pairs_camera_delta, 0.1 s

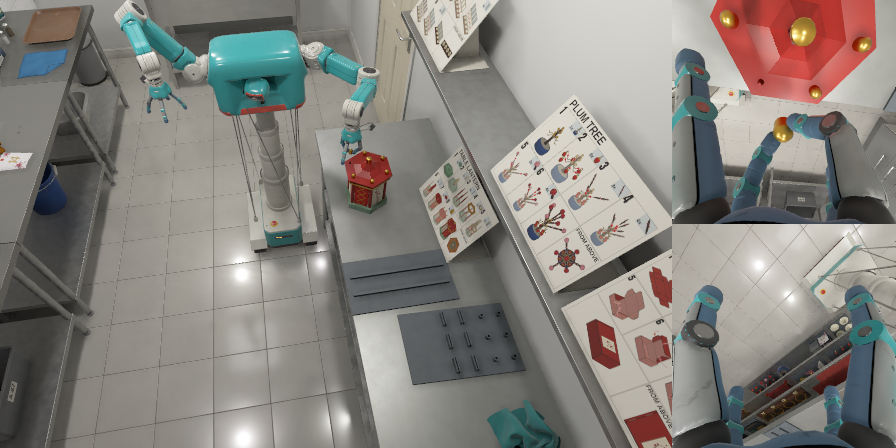R -699 -476 1788, 0 59 81, 98 -14 10, 126, tips 0 -73 123, 72 0 123, 0 72 123, -72 0 123. L 62 -305 1806, -1 59 81, 89 37 -27, 12, tips 0 13 122, 85 0 118, 0 -13 122, -75 0 122. Base. Camera 2451, 0 -59 -81

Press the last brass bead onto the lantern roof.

R: position x=+0 y=+0 z=+0 | L: position x=+0 y=+1 z=+0 rotation rx=+0.1 ry=+0.0 rz=+0.0 grip=-12 thumb thumb_x=+0 thumb_y=-9 thumb_z=-5 index index_x=+1 index_y=+0 index_z=+0 middle middle_x=+0 middle_y=+12 middle_z=-7 ring ring_x=+0 ring_y=+0 ring_z=+0 | base forward=-14 left=+0 turn_left=+0.0
